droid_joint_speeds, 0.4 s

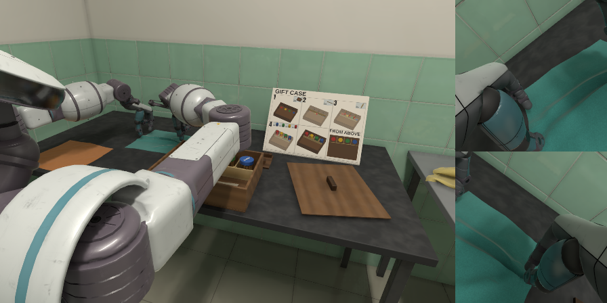R joints 131 12 -95 61 63 -66 59, 1017 55 825, 0 0 -100, 100 -4 0, 0, tips 21 49 153, 26 67 155, 9 54 90. L joints 123 35 -78 60 73 -59 15, 1047 263 823, 1 0 -100, -98 20 -1, 30, tips 21 -23 153, 22 -93 154, 9 -54 93. Torso joints 233. Base. Camera -124 -430 1334, 88 20 -43, 23 -97 3

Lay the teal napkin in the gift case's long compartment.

[-0.02, 0.02, 0.00, 0.04, -0.02, 0.00, 0.03, 0.77, -0.002, -0.044, 0.000, -0.005, 0.044, 0.000, 0.000, 0.000, 0.004, 0.00, 0.00, 0.00, 0.00, 0.00, 0.00, 0.00, 0.75, 0.000, 0.000, 0.000, 0.000, 0.000, 0.000, 0.000, 0.000, 0.000, 0.000, 0.000, 0.000, 0.000]
